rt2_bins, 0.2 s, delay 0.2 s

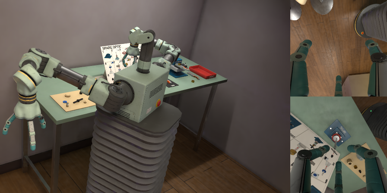R 367 -530 186, 1 0 -100, 4 100 0, 54, tips 0 -35 147, 30 17 147, -30 17 147. L 187 578 258, 0 0 -100, 0 -100 0, 142, tips 0 82 147, 71 -41 147, -71 -41 147. Base. Camera -564 1287 987, 35 -82 -45, -87 -46 18

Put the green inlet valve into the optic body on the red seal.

0 132 163 113 129 128 132 158 128 128 128 128 128 128 128 128 128 128 128 128 128 128 128 0 128 128 128 128 128 128 128 128 128 128 128 128
